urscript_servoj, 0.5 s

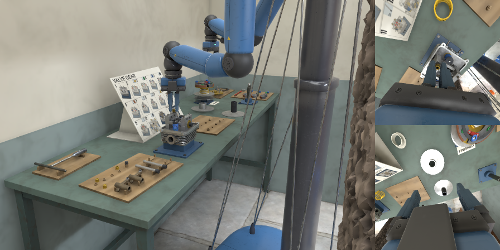R joints 20 28 81 0 -108 -20, 562 -394 265, 0 0 -100, 0 -100 0, 94. L joints -11 -8 108 0 -100 135, 377 157 159, 0 0 -100, -83 -55 0, 14. Torso joints 845. Base. Camera -435 1143 484, 58 -76 -30, -80 -60 0
servoj([0.3534, 0.4812, 1.4054, -0.0002, -1.8868, -0.3535]) # right
rq_move(0) # right
servoj([-0.1946, -0.1479, 1.8893, -0.0014, -1.7427, 2.3535]) # left
rq_move(217) # left
set_torso([0.845])
set_base([0.000, 0.000, 0.0000])

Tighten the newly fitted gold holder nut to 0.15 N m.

servoj([-0.1922, -0.1497, 1.8901, -0.0012, -1.7415, 2.2370]) # left
rq_move(255) # left
set_base([0.000, 0.000, -0.0002])
